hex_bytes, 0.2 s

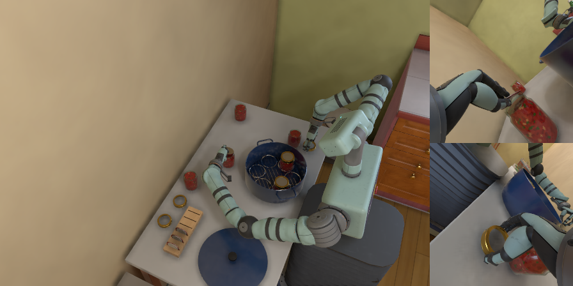R 429 1476 1234, 0 100 0, -59 0 -81, 61, tips 12 4 105, 18 76 106, 3 77 105. L -1 1393 1128, 23 71 67, -21 71 -67, 4, tips 12 -29 105, 18 -44 106, 3 -47 106. Base. Camera 2345, -3 76 65, 100 4 0

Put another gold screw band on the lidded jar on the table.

7DE82B5F97FF80182B7658068907E38017917F08007BC7F880B8157FA72F804814AFB7FE8838017FD7787F280077D7FF800800800
